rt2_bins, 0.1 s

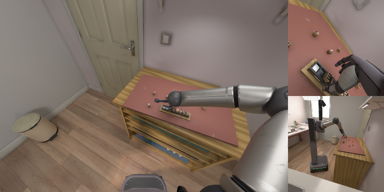R 509 -173 923, 1 -3 -100, 91 -41 2, 39, tips 12 4 104, 13 74 105, 6 37 62, -8 34 56. Base. Head 0 48. Camera 129 -2 1433, 67 0 -74, 0 -100 0

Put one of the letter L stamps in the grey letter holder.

0 140 128 130 128 128 112 133 128 128 128 128 128 128 128 128 128 128 128 128 128 128 128 128 128
